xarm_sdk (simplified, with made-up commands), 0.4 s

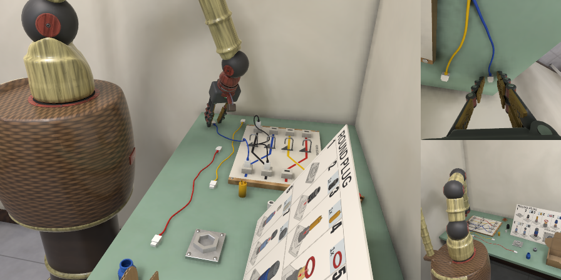R 431 293 28, -24 47 -85, -93 -36 6, 32. Camera 468 -887 531, -4 89 -45, 100 4 0
arm.set_servo_cartesian([430.6, 293.4, 27.8, 175.8, 31.6, -71.2])
arm.set_gripper_position(205)

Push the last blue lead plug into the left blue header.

arm.set_servo_cartesian([429.5, 294.1, 27.0, 176.0, 31.7, -71.1])
arm.set_gripper_position(1)
